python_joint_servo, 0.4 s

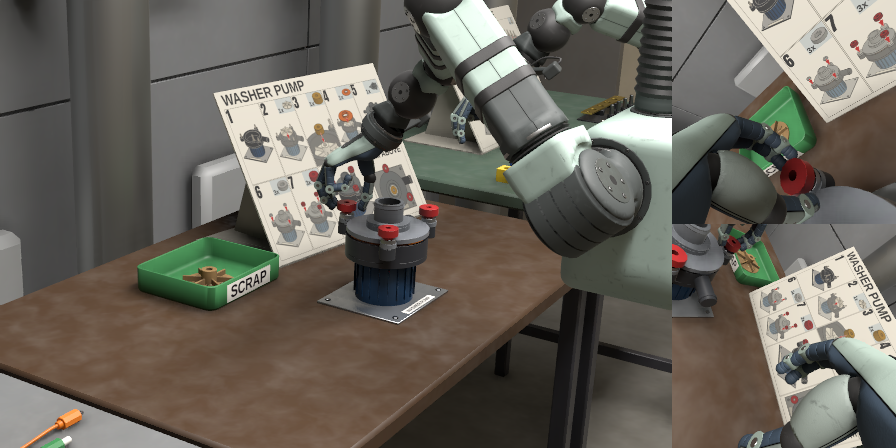R joints 153 73 59 127 70 -18 -59, 406 -265 203, -3 2 -100, 87 49 -2, 60, tips 13 3 105, 20 76 106, 5 76 105, -9 34 55. L joints 138 -3 55 102 62 -7 25, 500 10 139, -1 -1 -100, -96 -27 2, 32, tips 13 -17 104, 20 -61 105, 6 -61 105, -9 -34 55. Torso joints 658. Base. Camera -331 1405 643, 49 -81 -32, -85 -53 3
right.servo_j([2.679, 1.278, 1.032, 2.214, 1.214, -0.310, -1.024])
right.gripper.move(0.060)
right.move_thumb(0.013, 0.003, 0.105)
right.move_index(0.020, 0.076, 0.106)
right.move_middle(0.005, 0.076, 0.105)
right.move_ring(-0.009, 0.034, 0.055)
left.servo_j([2.400, -0.058, 0.968, 1.774, 1.083, -0.129, 0.438])
left.gripper.move(0.032)
left.move_thumb(0.013, -0.017, 0.104)
left.move_index(0.020, -0.061, 0.105)
left.move_middle(0.006, -0.061, 0.105)
left.move_ring(-0.009, -0.034, 0.055)
torso.move(0.658)
base.move(0.000, 0.000, 0.000)

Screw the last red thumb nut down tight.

right.servo_j([2.679, 1.273, 1.034, 2.219, 1.212, -0.310, -1.015])
left.servo_j([2.400, -0.118, 0.962, 1.725, 1.140, -0.188, 0.530])
left.gripper.move(0.021)
left.move_thumb(0.013, -0.023, 0.104)
left.move_index(0.020, -0.056, 0.105)
left.move_middle(0.005, -0.059, 0.105)
left.move_ring(-0.009, -0.033, 0.055)
